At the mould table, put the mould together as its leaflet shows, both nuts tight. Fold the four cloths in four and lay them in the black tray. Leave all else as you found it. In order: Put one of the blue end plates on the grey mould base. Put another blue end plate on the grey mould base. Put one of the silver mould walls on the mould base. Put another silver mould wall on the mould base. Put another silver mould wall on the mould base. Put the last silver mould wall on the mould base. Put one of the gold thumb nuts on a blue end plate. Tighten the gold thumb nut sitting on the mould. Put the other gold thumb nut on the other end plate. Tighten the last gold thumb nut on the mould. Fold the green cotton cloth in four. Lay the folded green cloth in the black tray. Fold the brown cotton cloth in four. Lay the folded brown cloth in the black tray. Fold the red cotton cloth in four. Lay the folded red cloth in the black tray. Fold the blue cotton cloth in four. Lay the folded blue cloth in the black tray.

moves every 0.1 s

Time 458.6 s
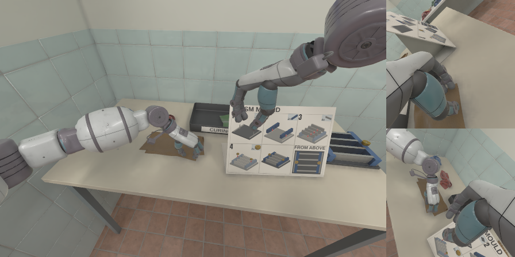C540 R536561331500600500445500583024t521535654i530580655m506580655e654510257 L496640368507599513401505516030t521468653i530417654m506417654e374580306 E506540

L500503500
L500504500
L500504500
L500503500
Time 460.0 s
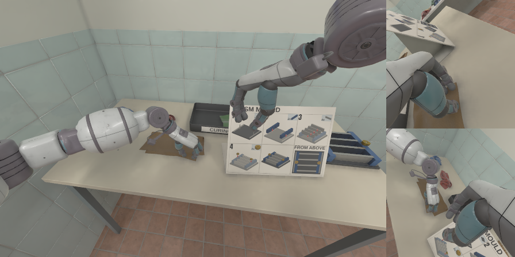C540 R536561331500600500445500583024t521535654i530580655m506580655e655510257 L496641368507599513401505515024t521465654i530421654m506421654e374580307 E506540

Lt500494499i500504500m500504500
Lt500494499i500504500m500504500
Lt501494499i500505500m500505500
Lt501495500i500505500m500505500
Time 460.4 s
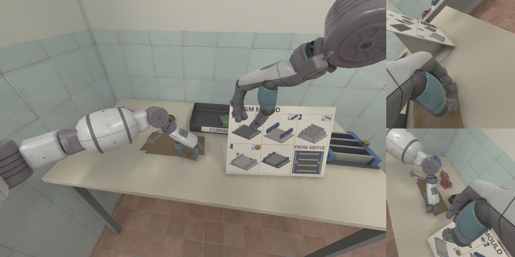C540 R536561331500600500445500583024t521535654i530580655m506580655e655510257 L496641368507599513401505515014t521460653i530426655m506426654e374580306 E506540

Li500505500m500505500
Lt501495500i500505500m500505500
Lt501494500i500505500m500505500
Lt501494500i500505500m500505500
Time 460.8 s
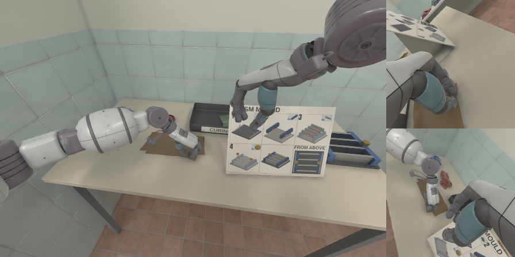C540 R536561331500600500445500583024t521535654i530580655m506580655e655510257 L496641368507599513401505515004t520457654i530432655m506432654e374580306 E506540

Lt501493500i500505500m500505500
Lt501493499i500506500m500505500
Lt501492499i500506499m500505500
Lt501492499
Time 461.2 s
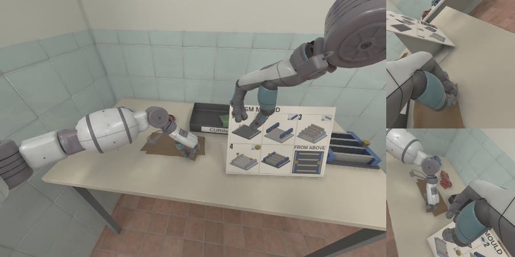C540 R536561331500600500445500583024t521535654i530580655m506580655e655510257 L496641368507599513401505515000t520453654i530437655m506438655e374580306 E506540

hold
Lt501496499i500502500
Lt502487496i499508497m500504498
Lt504477491i498515494m500508496
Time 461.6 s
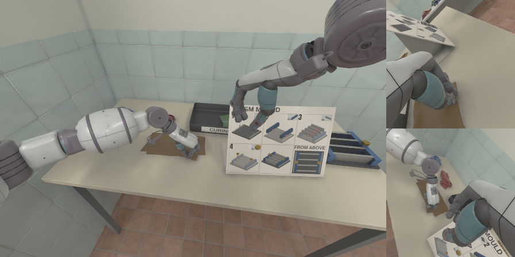C540 R536561331500600500445500583024t521535654i530580655m506580655e655510257 L496641368507599513401505515000t519450654i530439654m506440654e374580306 E506540

Lt505470488i498518492m501509495
hold
Lt506471488i499517492
hold
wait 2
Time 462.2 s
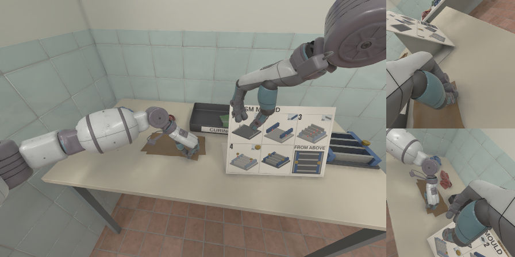C540 R536561331500600500445500583024t521535654i530580655m506580655e655510257 L496641368507599513401505515000t519450654i531442653m507441654e374580306 E506540

L500501500
L500498500
L502496500501500500500e499495502
L504494500502500501500
L508495499503500502500
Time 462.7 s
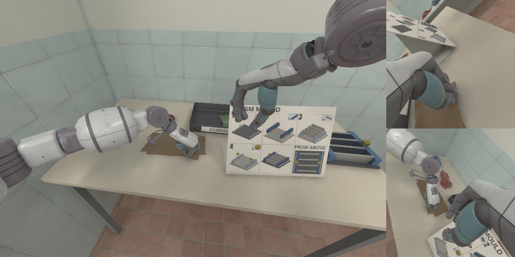C540 R536561331500600500445500583024t521535654i530580655m506580655e654509256 L496639368507599514401504515000t519450654i531442653m507441654e374579307 E506540

L511496498505499503500
L513499498506499504500
L513500499507499504500
L513500499506499504500
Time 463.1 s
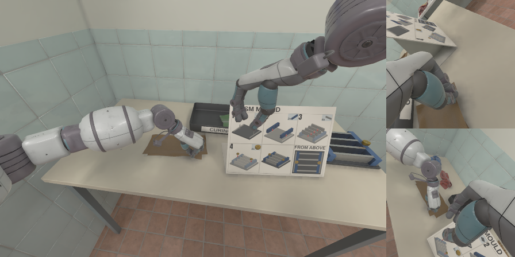C540 R536561331500600500445500583024t521535654i530580655m506580655e654509257 L501639368502598522401498514000t519450654i531442653m507441654e376578309 E506540

L510500499505499503500
L506503499
L503505499
L501506500
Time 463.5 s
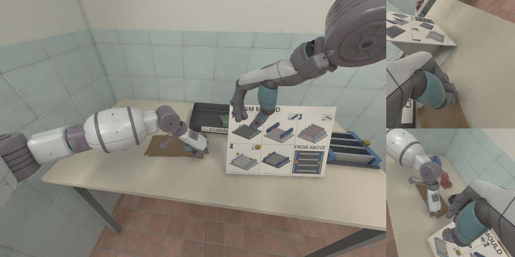C540 R536561331500600500445500583024t521535654i530580655m506580655e654509257 L503639368499597526401495513000t519450654i531442653m507441654e378578311 E506540

L500504500
L500503500t502499500i499493502m499495501
L500501500t502500500i500493502m499494501
Lt503482493i499509496m499505497
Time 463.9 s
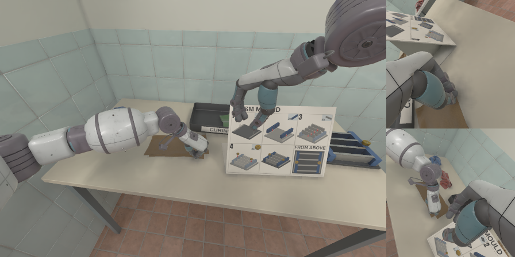C540 R536561331500600500445500583024t521535654i530580655m506580655e654509257 L504640368499597526401495513000t519450654i530438655m506437655e379578310 E506540

Lt505472488i499518492m500511495
Li498519492
Lt507473489i500519492m502510496
Lt508473489
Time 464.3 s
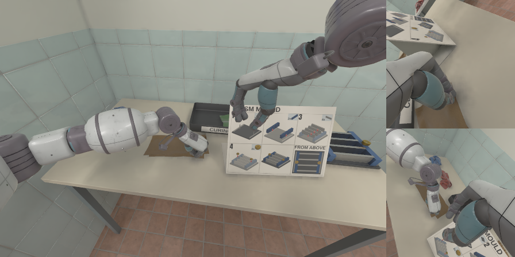C540 R536561331500600500445500583024t521535654i530580655m506580655e654509257 L504640368499597526401495513000t517448653i527439654m504439654e379578310 E506540

L501501500
L503501501m502509495
L506501501i501518492
L507500502
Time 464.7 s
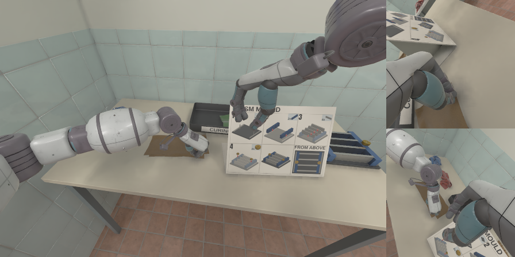C540 R536561331500600500445500583024t521535654i530580655m506580655e655509257 L505641368499597526401495513000t518449653i528440654m506439655e380579311 E506540

L507501502
L506501502e505498504
L506501501
L506501501
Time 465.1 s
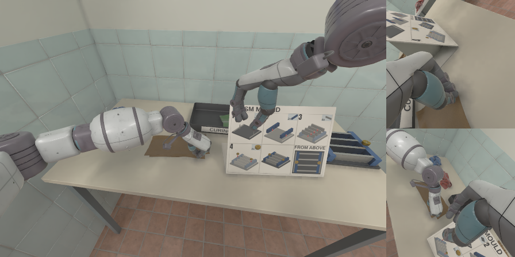C540 R536561331500600500445500583024t521535654i530580655m506580655e654509257 L507641369499597526401495513000t519448653i531441654m507439655e382578313 E506540

L505501501
L503501501
L502501501
hold
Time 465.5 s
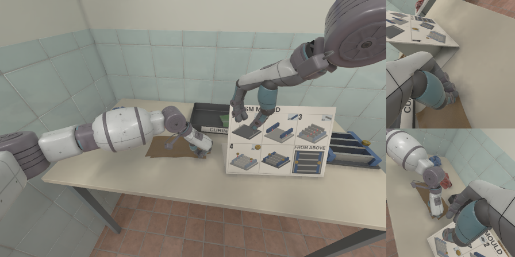C540 R536561331500600500445500583024t521535654i530580655m506580655e654510257 L509641369499597526401495513000t519448653i531441654m507439655e383579313 E506540

hold
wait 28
L502501501
L504501502
L506501503
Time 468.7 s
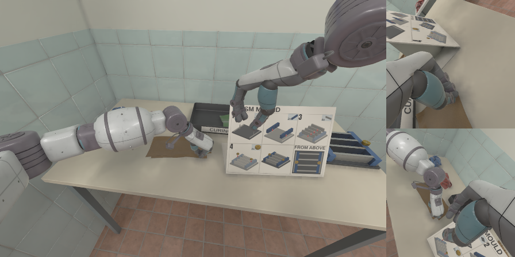C540 R536561331500600500445500583024t521535654i530580655m506580655e655510257 L510641369499597526401495513000t519448653i531441654m507439655e384579314 E506540

L507501503
L508501503
L508501502
L508501502
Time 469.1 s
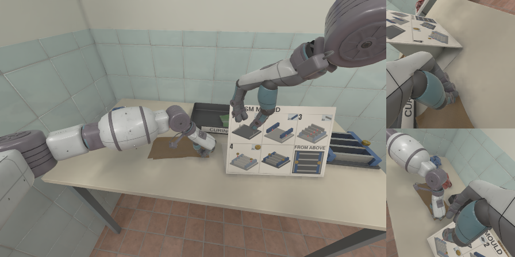C540 R536561331500600500445500583024t521535654i530580655m506580655e654509257 L513641370499597526401495513000t519448653i531441654m507439655e386579315 E506540

L506501502
L505501503
L503501502
L502501501
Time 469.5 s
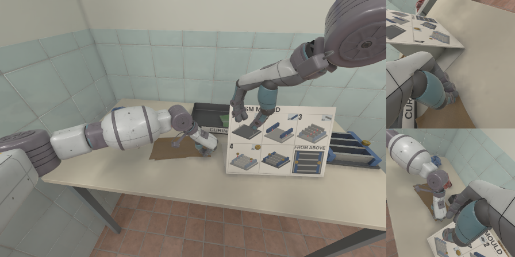C540 R536561331500600500445500583024t521535654i530580655m506580655e654509257 L515641371499597526401495513000t519448653i531441654m507439655e388580316 E506540

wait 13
L500498500
L500495501
L499491501
L499489500
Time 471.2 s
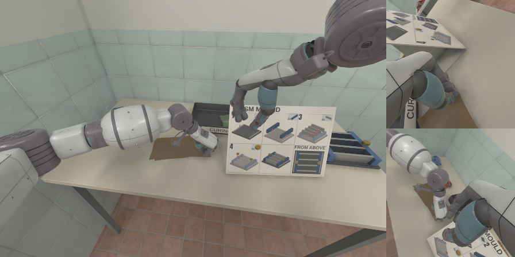C540 R536561331500600500445500583024t521535654i530580655m506580655e654509257 L514639371499597526401495513000t519448653i531441654m507439655e388579316 E506540

L499492500
hold
Lt503500501i499495501m499497500
Lt502501500i499494501m499496500
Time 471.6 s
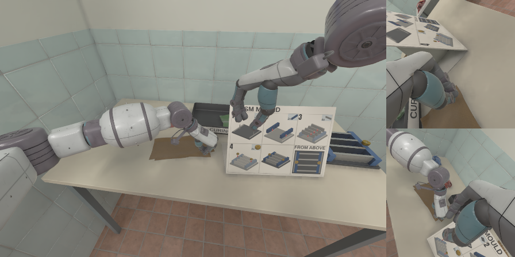C540 R536561331500600500445500583024t521535654i530580655m506580655e654509257 L514637371499597526401495513000t519448653i531439654m506438655e388578316 E506540

Li500495501m499496500
hold
hold
L496496502499499500500t501507501i501493501m500493501
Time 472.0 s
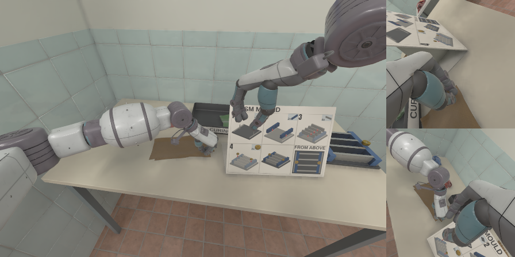C540 R536561331500600500445500583024t521535654i530580655m506580655e654509257 L514637371499597526401495513000t520449653i531434655m506434655e388578316 E506540

L491491504497498499500t501521502i501477502m500478501
L485487507495497498500t500534500i499469500m500473500e490492497
L481486509494496497500t500530499i498476499m500472499e488492496
L478486512493495497500i498483498e488492495
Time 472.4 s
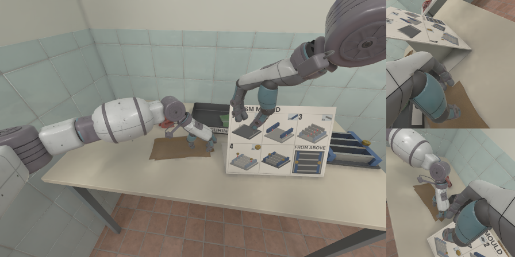C540 R536561331500600500445500583024t521535654i530580655m506580655e654509257 L508631373501598519400499509057t520482654i530404656m505404655e384575315 E506540

L475488514493493498500t501507499i499493498
L473492515494493499500i500496499
L472496515494493500500
L473497515494493500500
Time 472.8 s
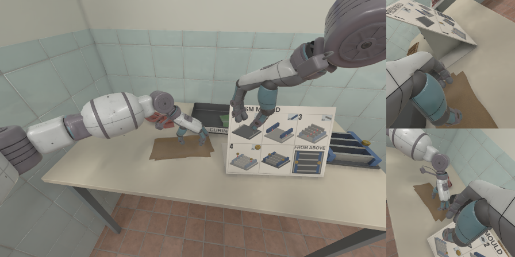C540 R536561331500600500445500583024t521535654i530580655m506580655e654510257 L497629379501599511400501499066t521486653i530399654m505399655e379574313 E506540

L475496514495494500500
L479498511496495500500
L482498510497496501500
L486498508497496501500e496494499
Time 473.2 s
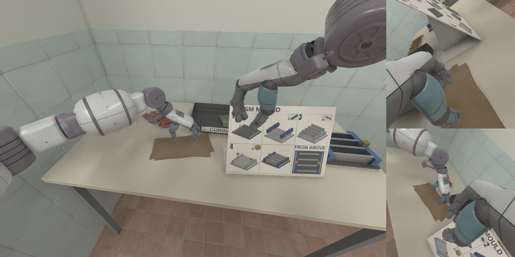C540 R536561331500600500445500583024t521535654i530580655m506580655e655510257 L489628383500600505400500493066t521486653i530399654m505399655e377573311 E506540

L489498506
L494499504499498500500
hold
hold
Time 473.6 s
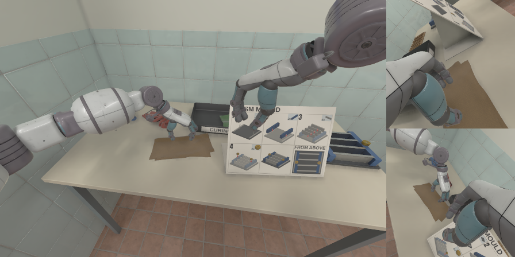C540 R536561331500600500445500583024t521535654i530580655m506580655e654510257 L487627385500600504400500490066t521486653i530399654m505399655e376572311 E506540

L500500500
hold
L500502500
L500505501499500500500
L499509501
L499512502499500500500
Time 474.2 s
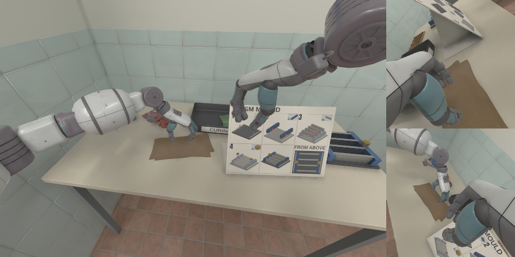C540 R536561331500600500445500583024t521535654i530580655m506580655e654509257 L487629385500600503400500490066t521486653i530399654m505399655e376573311 E506540

L499514503499499500500
L500515503498499500500
L499516503498499500500
L499516502
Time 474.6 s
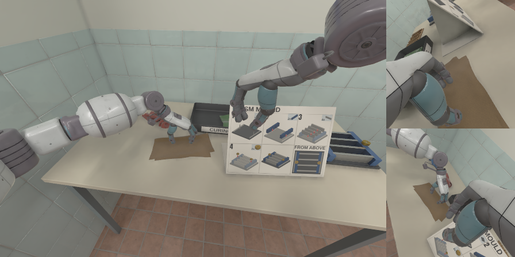C540 R536561331500600500445500583024t521535654i530580655m506580655e654509257 L487635386500600500401500489066t521486653i530399654m505399655e378576311 E506540

L499514501
L500511500
L500509500e500501500
L500507500
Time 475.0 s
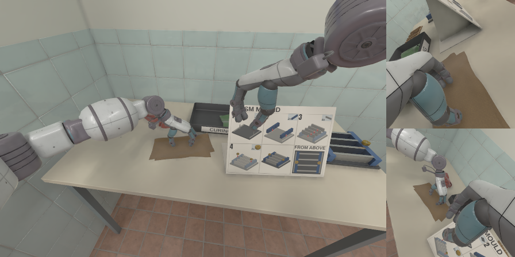C540 R536561331500600500445500583024t521535654i530580655m506580655e654509257 L486640386500600500401500489066t521486653i530399654m505399655e378578311 E506540

L500505500
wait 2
L500502500
hold
Lt500497500i500502500m500501500
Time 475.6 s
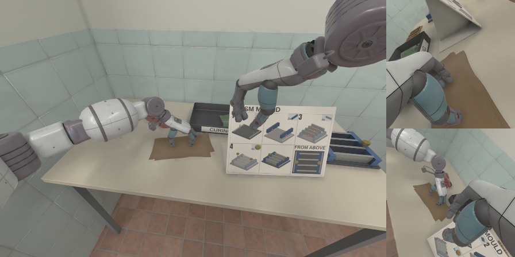C540 R536561331500600500445500583024t521535654i530580655m506580655e654509257 L486641386500600501401500489066t521486653i530399654m506399654e378578311 E506540

Lt500494500i500505500m500505500
L500503500i500505500
Lt500495500i500505500m500505500
Lt500496500i500505500m500505500
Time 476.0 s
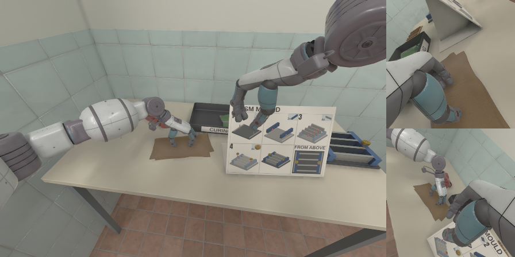C540 R536561331500600500445500583024t521535654i530580655m506580655e654509257 L487641386501600501401501489056t521480653i530403654m506404654e378578311 E506540

Li500505500m500505500
Lt500497500i500505500m500505500
Lt500496500i500505500m500504500
Li500505500m500504500
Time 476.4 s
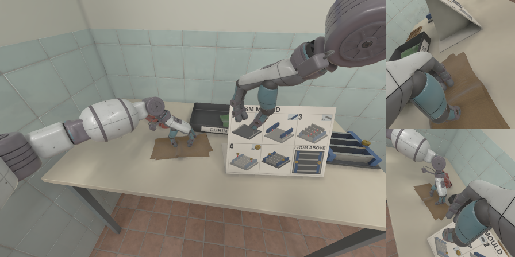C540 R536561331500600500445500583024t521535654i530580655m506580655e654509257 L487641386501600500401501489048t521477653i530408654m506409654e378578311 E506540

Lt500496500i500505500m500504500
Lt500496500i500505500m500504500
Lt500496500i500505500m500504500
Lt500496500i500505500m500504500
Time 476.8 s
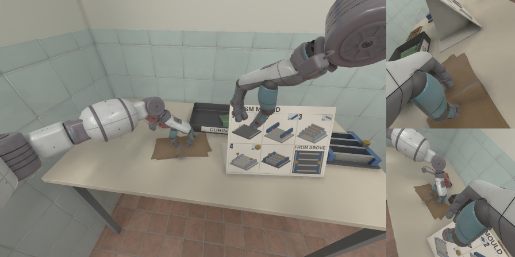C540 R536561331500600500445500583024t521535654i530580655m506580655e654509257 L487641386500600500401501489039t521473653i530413655m506414654e378578311 E506540

Lt500496500i500505500m500504500
Lt500496500i500505500m500504500
Lt500496500i500505500m500504500
Lt500496500i500505500m500504500
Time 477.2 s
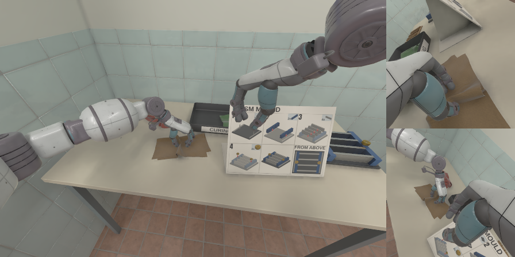C540 R536561331500600500445500583024t521535654i530580655m506580655e654509257 L487641386500600500401500489030t522469653i530419655m506419654e378578311 E506540

Lt500495500i500505500m500504500
Lt500495500i500505500m500504500
Lt500495500i500505500m500504500
Lt500495500i500506500m500504500
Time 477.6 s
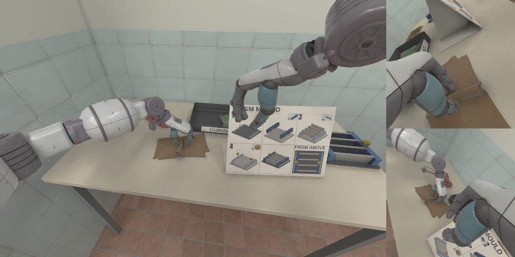C540 R536561331500600500445500583024t521535654i530580655m506580655e654509257 L487641387500600500401500489020t522465653i530424655m506424654e378578311 E506540

Lt500494500i500506500m500504501
Lt500494500i500507500m500504501
Lt500494499i500507499m500505500
Lt500494499i500508499m500506499
